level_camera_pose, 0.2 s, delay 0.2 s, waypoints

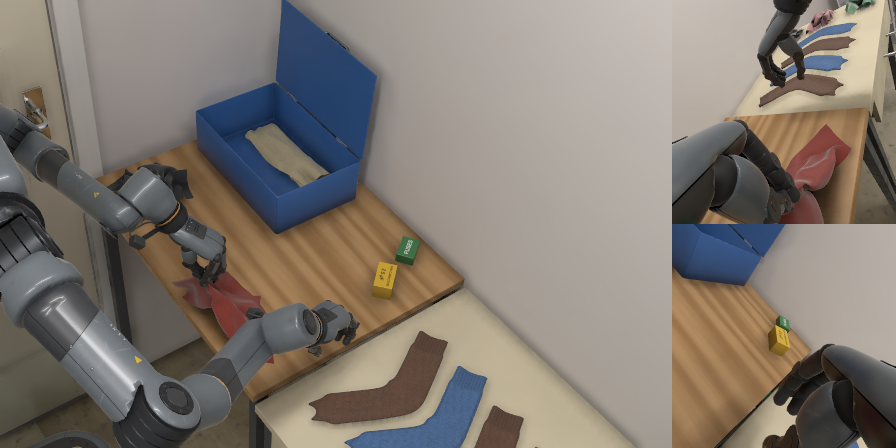R 73 1347 1049, 9 99 11, 59 -14 80, 30, tips 16 24 123, 26 70 124, 6 70 124, -15 71 121. L -163 1322 1169, 0 100 -1, -99 0 11, 0, tips 13 -44 122, 23 -46 123, 6 -52 127, -13 -48 121. Base. Camera 2242, 5 70 71, 100 -7 0
R518837512509599511559486580030t500500500i500500500m500500500r500500500 L459830542500600499401500511000t500500500i500500500m500500500r500500500 B500500500

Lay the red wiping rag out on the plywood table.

Rt500499501m500501500 L458832542500600499400500505000t507476488i499513493m500513492r500499500 B499500500
